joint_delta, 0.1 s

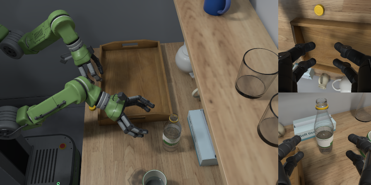R joints -6 -6 40 87 137 71 -85, 682 -227 161, 86 -26 -44, -31 -95 -4, 89, tips 18 -52 146, 18 53 147, -18 52 147, -18 -52 146. L joints -22 -23 78 73 137 130 67, 501 7 149, 36 -23 -91, 4 97 -23, 35, tips 19 25 147, 18 -25 146, -18 -25 146, -18 25 146. Torso joints 762. Camera 644 -718 946, 2 62 -79, 100 -7 -3

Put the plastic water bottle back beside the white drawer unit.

done
